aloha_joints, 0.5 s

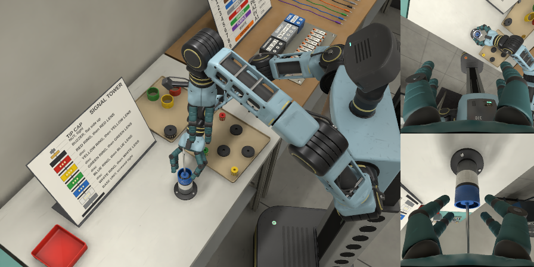R joints 54 27 -62 90 -107 61 66, 530 25 119, 18 62 -76, -96 28 0, 60, tips 18 -38 131, 19 38 131, -19 34 131, -19 -34 131. L joints 151 6 -134 55 -26 106 -57, 469 101 515, 0 0 -100, 0 -100 0, 112, tips 19 66 131, 19 -66 131, -19 -66 131, -19 66 131. Torso joints 709. Base. Camera 421 740 1331, 5 -58 -81, -100 -9 0
[2.636, 0.109, -2.335, 0.959, -0.448, 1.855, -0.992, 1.00, 0.019, 0.066, 0.131, 0.019, -0.066, 0.131, -0.019, -0.066, 0.131, -0.019, 0.066, 0.131, 0.939, 0.472, -1.074, 1.578, -1.867, 1.068, 1.157, 0.54, 0.018, -0.038, 0.131, 0.019, 0.038, 0.131, -0.019, 0.034, 0.131, -0.019, -0.034, 0.131, 0.709, 0.000, 0.000, 0.000]

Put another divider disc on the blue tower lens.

[2.636, 0.109, -2.335, 0.959, -0.448, 1.855, -0.992, 1.00, 0.019, 0.066, 0.131, 0.019, -0.066, 0.131, -0.019, -0.066, 0.131, -0.019, 0.066, 0.131, 0.772, 0.880, -0.958, 1.856, -1.613, 1.085, 0.878, 0.53, 0.018, -0.038, 0.131, 0.019, 0.037, 0.131, -0.019, 0.038, 0.131, -0.019, -0.037, 0.131, 0.709, 0.000, 0.000, 0.000]
